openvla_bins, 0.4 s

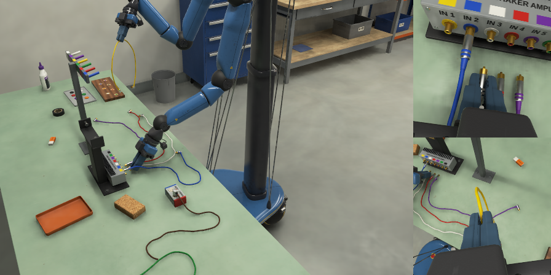R -417 -478 1905, -29 95 -13, -90 -23 38, 4. L -311 126 1710, -54 83 15, -51 -46 73, 9. Base. Camera 1056, -2 -84 -54

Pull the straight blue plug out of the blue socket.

128 128 128 128 128 128 0 129 128 128 128 128 128 66 129 128 128
